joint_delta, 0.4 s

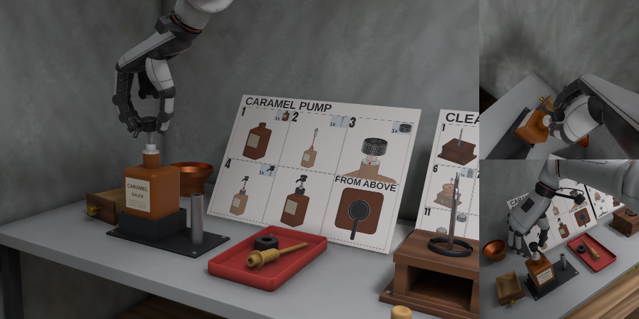R joints 13 11 87 10 99 -135, 593 25 232, 14 2 -99, 11 99 3, 42, tips 21 35 177, 33 98 178, 9 98 178, -14 57 94, -31 56 84. Torso joints 395. Camera -331 -547 400, 90 37 -22, 38 -92 2

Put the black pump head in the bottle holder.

R500498500498503496497t500503500i500497500m500497500r500500500l500500500
